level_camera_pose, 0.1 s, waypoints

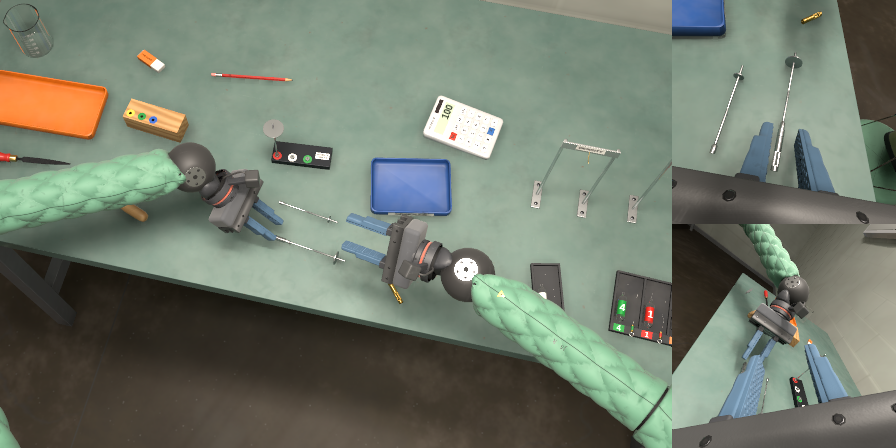R 26 1296 529, -90 15 41, 15 -77 61, 44. L -123 1445 602, 65 72 -25, -36 0 -93, 24. Camera 1497, 0 92 39, 100 0 0
R507824382410515541515423561044 L469861400565572475464500407024

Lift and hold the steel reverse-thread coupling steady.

R507824382410515541515423562044 L470865400562575476464500407027
